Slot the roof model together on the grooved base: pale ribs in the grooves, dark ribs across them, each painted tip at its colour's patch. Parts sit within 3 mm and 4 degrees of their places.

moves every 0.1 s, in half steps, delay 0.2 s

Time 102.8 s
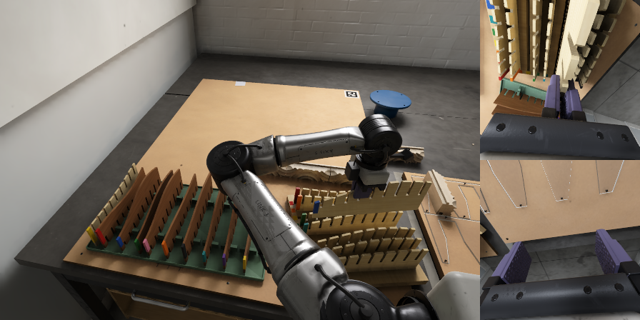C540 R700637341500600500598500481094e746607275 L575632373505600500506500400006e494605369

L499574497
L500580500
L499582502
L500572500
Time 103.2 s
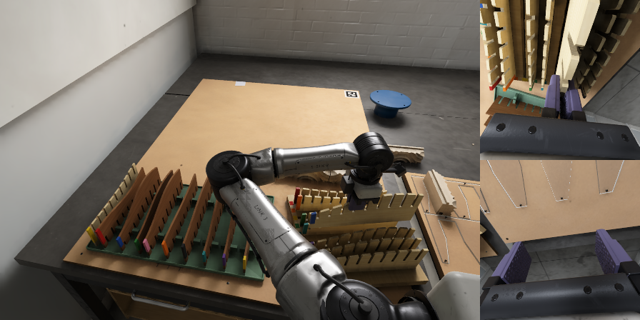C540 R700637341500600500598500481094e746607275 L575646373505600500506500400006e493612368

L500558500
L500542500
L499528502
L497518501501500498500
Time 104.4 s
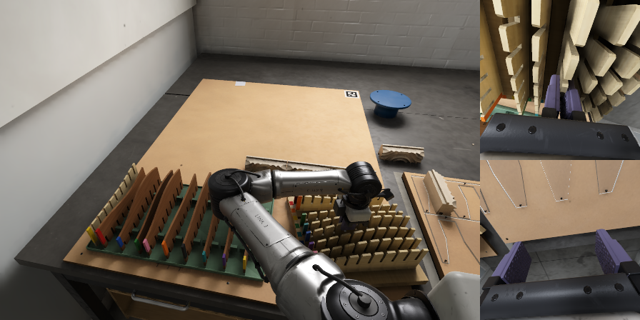C540 R700637341500600500598500480094e746607275 L575666373502600500506500400006e492623366

L500506500501500503500
hold
hold
L499500502500500500514
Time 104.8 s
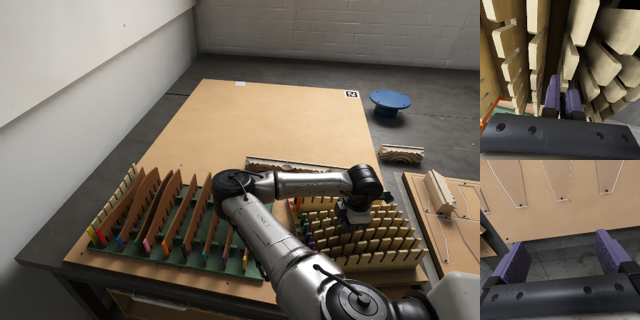C540 R700637341500600500598500481094e746607275 L575668373500600500506500400006e494625367

L499500502500500500509
hold
hold
hold
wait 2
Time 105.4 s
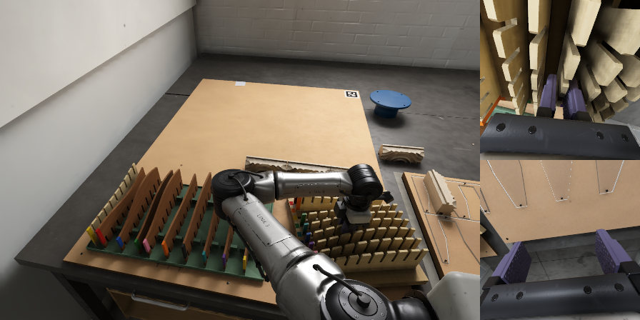C540 R700637341500600500598500481094e746607275 L575668374500600500506500400015e494625367

hold
L500484500
L498468499
L500452500
L498448499
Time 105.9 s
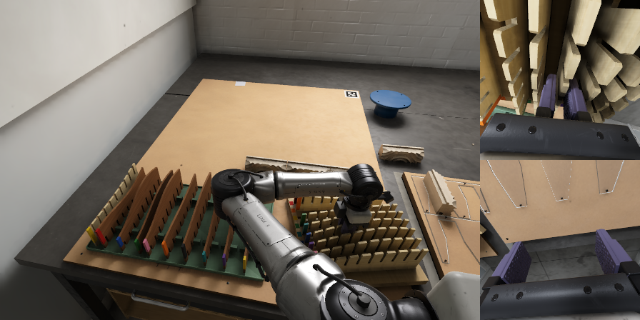C540 R700637341500600500598500481094e746607275 L575667374500600500506500400015e494624367

L490462501500498500500
L476486502500494500500
L442498503500488496500
L406502504500482493500
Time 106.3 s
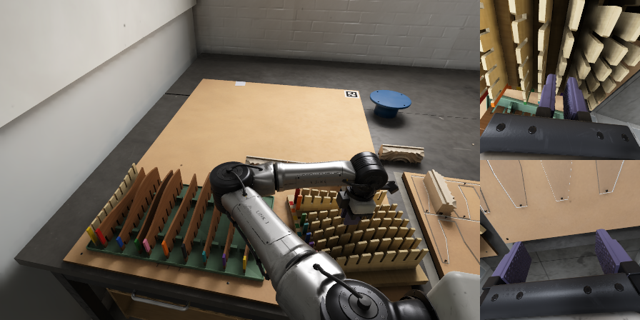C540 R700637341500600500598500481094e746607275 L574657374500600500506500400015e493619368

L380502505501476491500e386482410
L370500506502472489500
L368498507503472490500
L367500508503472490500
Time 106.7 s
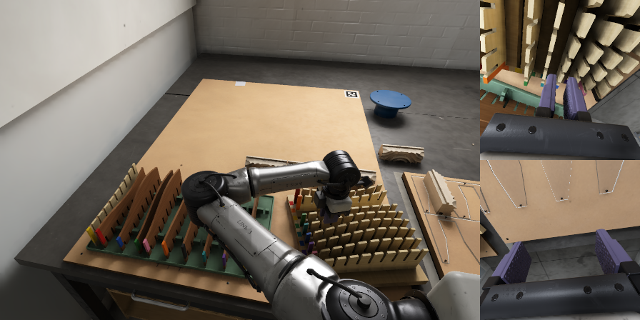C540 R700637341500600500598500481094e746607275 L557657375505600501519500402015e476618356

L367502508503472490500
L367500508503472490500
L367500508505474491500
L367498508505472491500
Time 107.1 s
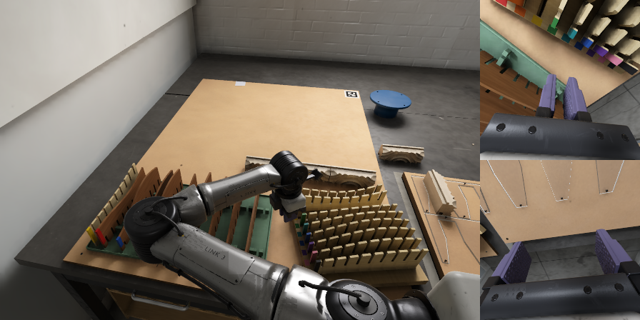C540 R700637341500600500598500481094e746607275 L529657377512599505539500408015e455612330

L367500508507472492500
L367500508507472492500e482474414
L367500508507472492500e489482426
L366498510507472492500e493486438
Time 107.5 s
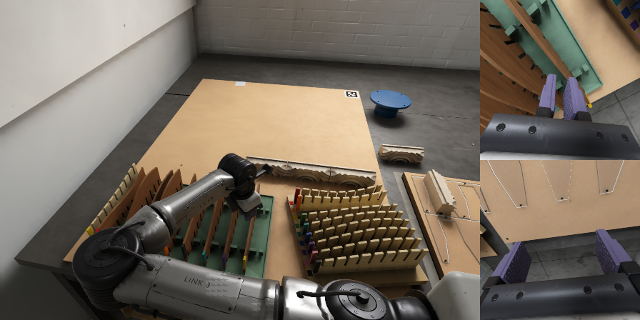C540 R700637341500600500598500481094e746607275 L501657379517598511556500417015e446605307

L367500508507474492500e497486451
L366500510509472493500e498492461
L366500510508472495500
L367500508508472495500
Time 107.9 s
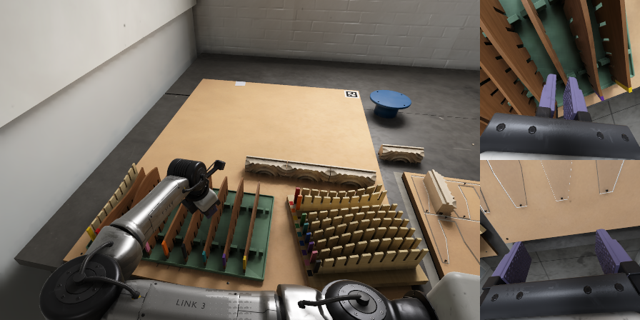C540 R700637341500600500598500481094e746607275 L472657381520596520572499430015e444602293

L366500510509472496500
L364498509509472496500
L366500510509472496500
L365500512509472496500e500516531
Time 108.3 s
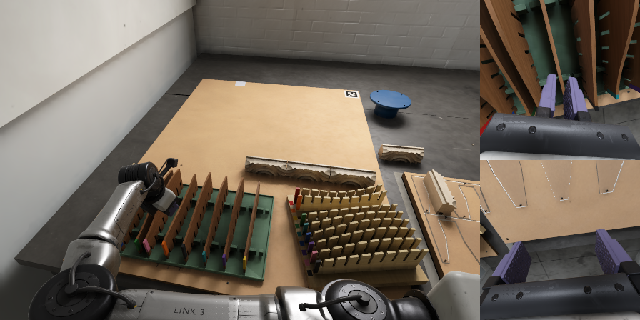C540 R700637341500600500598500481094e746607275 L443657383519594529585500447015e444601289

L365502512511472497500e500522542
L369506512511474497500
L382512511508476498500
L393518511507478500500
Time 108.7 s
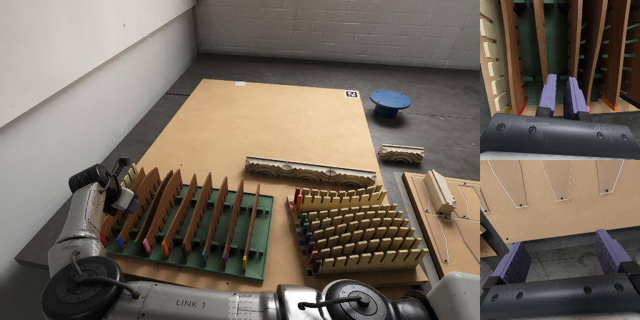C540 R700637341500600500598500481094e746607275 L414657385515591539594500465015e444604295

L425516508504484500500
L458512508504490500500
L484508504
L496504502499498502500
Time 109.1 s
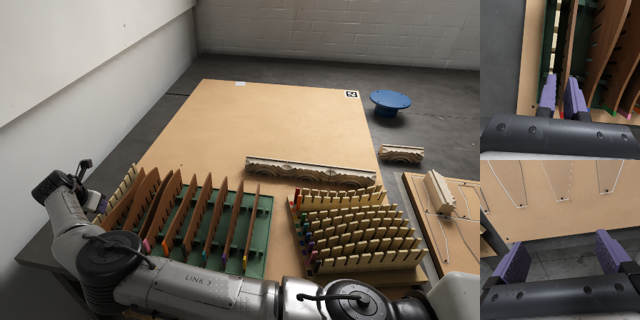C540 R700637341500600500598500481094e746607275 L392659387510588546598500479015e447608310

hold
L501500503
hold
hold
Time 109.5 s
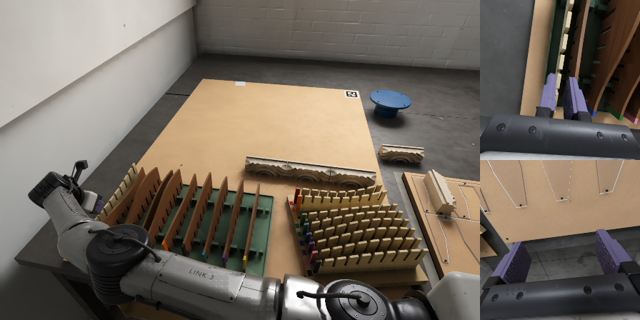C540 R700637341500600500598500481094e746607275 L390660387509588547598500482015e448609313

L502504501
L500510500
L500524500
L500536500
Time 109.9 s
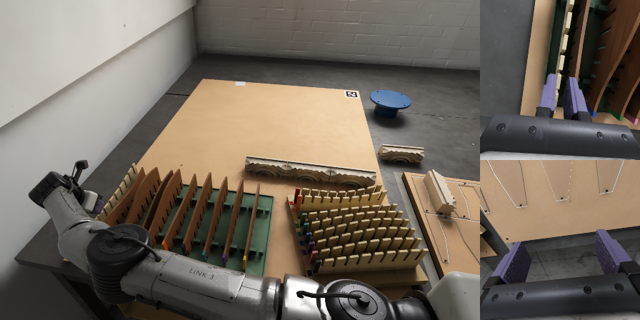C540 R700637341500600500598500481094e746607275 L390660387509588547598500482015e448609313

L502544501
L502544501
L500534500
L500520500
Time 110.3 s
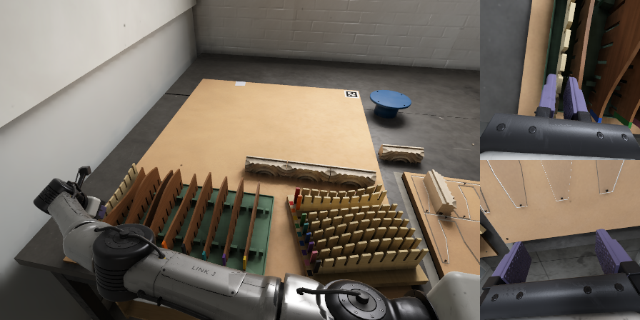C540 R700637341500600500598500481094e746607275 L390667387509588547598500482015e449611315

L498508499
hold
hold
L500500500500500500485
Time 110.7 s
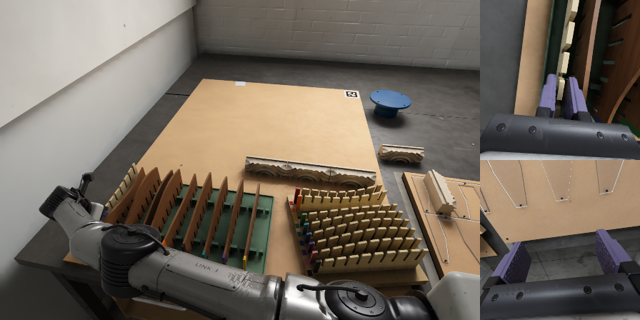C540 R700637341500600500598500481094e746607275 L390672387509588547598500482015e450614317

hold
hold
hold
hold
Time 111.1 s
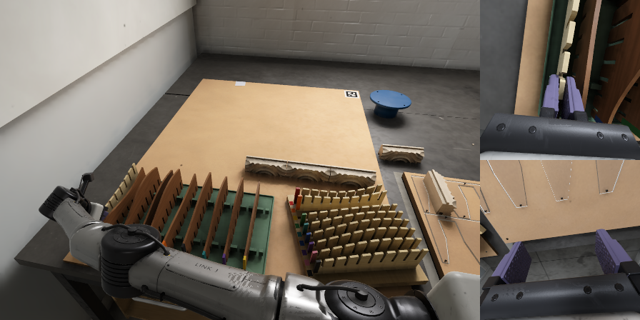C540 R700637341500600500598500481094e746607275 L390672387509588547598500482006e450614317

L500492500
L500480500
L499456502
L499430502
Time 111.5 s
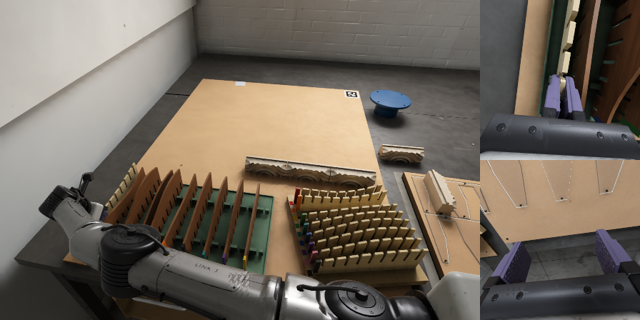C540 R700637341500600500598500481094e746607275 L390671387509588547598500482006e449613317

L500416500
L498418499
L500436500
L502460501
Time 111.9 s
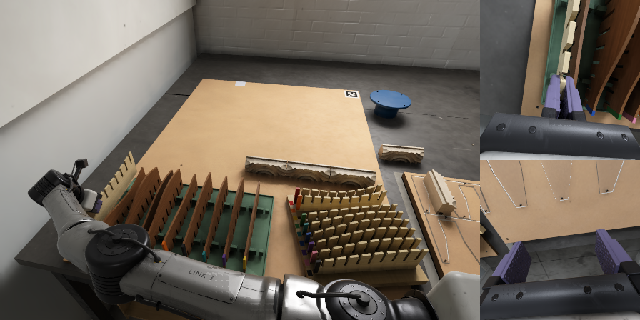C540 R700637341500600500598500481094e746607275 L390657387508588547598500482006e448609313

L502480501
hold
hold
hold
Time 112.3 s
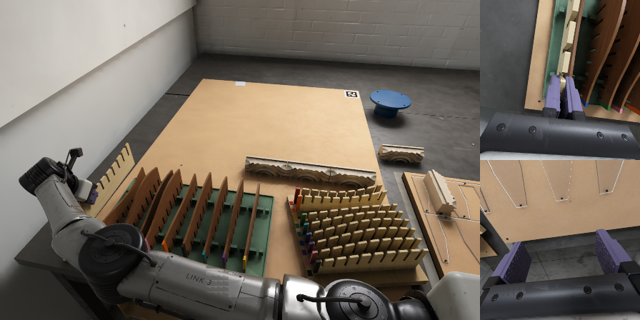C540 R700637341500600500598500481094e746607275 L390649387509588547598500482006e447607312

L511484502503502499500
L526466504503506499500
L556446503500514500500
L589438507501520498500
